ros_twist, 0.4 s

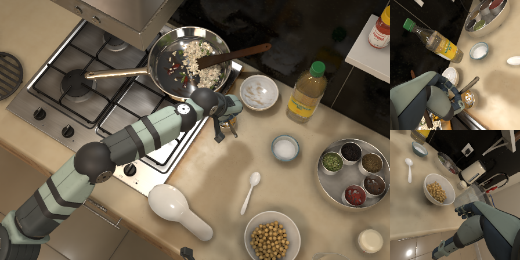R 561 33 129, 0 0 -100, 100 0 0, 81, tips 13 -10 103, 18 89 104, 3 90 105, -11 90 102. L 654 451 133, -14 1 -99, -94 -33 12, 0, tips 15 -31 91, 16 -45 92, 5 -38 53, -9 -36 47. Camera 464 -82 1388, 7 38 -92, 98 -22 -2

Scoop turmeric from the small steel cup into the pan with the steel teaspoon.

right_twist: {linear: {x: 0.000, y: 0.001, z: 0.000}, angular: {x: 0.00, y: 0.00, z: 0.00}}
right_gripper: {position: 0.081}
right_thumb: {thumb_x: 0.000, thumb_y: 0.000, thumb_z: 0.000}
right_index: {index_x: 0.000, index_y: 0.000, index_z: 0.000}
right_middle: {middle_x: 0.000, middle_y: 0.000, middle_z: 0.000}
right_ring: {ring_x: 0.000, ring_y: 0.000, ring_z: 0.000}
left_twist: {linear: {x: -0.030, y: 0.152, z: 0.019}, angular: {x: -0.14, y: -0.23, z: 0.28}}
left_gripper: {position: 0.000}
left_thumb: {thumb_x: 0.000, thumb_y: 0.000, thumb_z: 0.000}
left_index: {index_x: 0.000, index_y: 0.000, index_z: 0.000}
left_middle: {middle_x: 0.000, middle_y: 0.000, middle_z: 0.000}
left_ring: {ring_x: 0.000, ring_y: 0.000, ring_z: 0.000}
